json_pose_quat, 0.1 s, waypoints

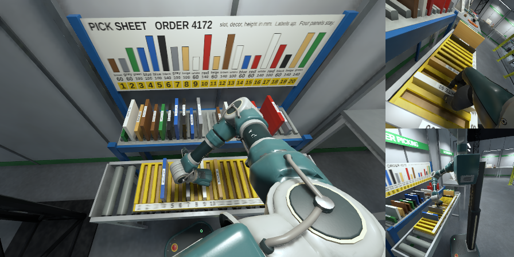R 321 -193 837, 11 -6 -99, -41 -91 1, 3, tips 15 34 124, 16 60 125, 6 45 63, -10 43 56, -22 42 51. Base. Head -26 52. Camera 120 -36 1578, 55 -27 -79, -44 -90 0
{"arm": {"position": [0.321, -0.193, 0.837], "rotation": [0.018, 0.976, -0.208, 0.059], "gripper": 0.003, "thumb": [0.015, 0.034, 0.124], "index": [0.016, 0.060, 0.125], "middle": [0.006, 0.045, 0.063], "ring": [-0.010, 0.043, 0.056], "little": [-0.022, 0.042, 0.051]}, "base": [0.000, 0.000, 0.000], "head": [-0.455, 0.909]}

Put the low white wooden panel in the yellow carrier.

{"arm": {"position": [0.319, -0.192, 0.834], "rotation": [0.016, 0.976, -0.208, 0.064], "gripper": 0.000, "thumb": [0.015, 0.035, 0.124], "index": [0.016, 0.059, 0.125]}, "head": [-0.452, 0.907]}
